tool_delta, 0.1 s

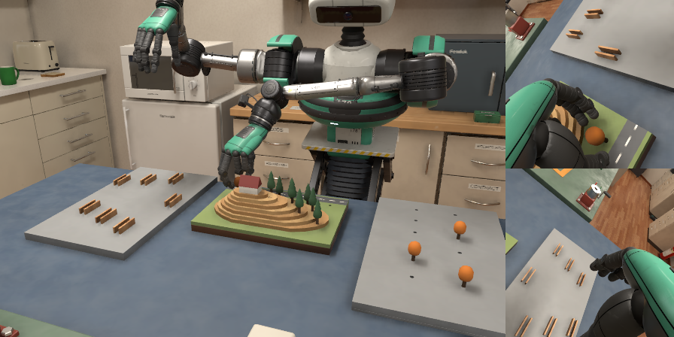R -216 129 1084, -1 100 0, -36 0 -93, 96, tips 15 -12 123, 21 106 124, 4 106 125, -13 107 122, -28 104 102. L -41 393 983, -1 100 -1, 77 1 63, 40, tips 16 -19 124, 24 -75 126, 6 -74 125, -10 -41 59, -22 -40 55. Base. Camera 453, -1 35 94, 100 2 0

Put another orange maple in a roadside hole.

R500500500 L500500500500500500502t500501500i500499500m500499500r500501504l501501503
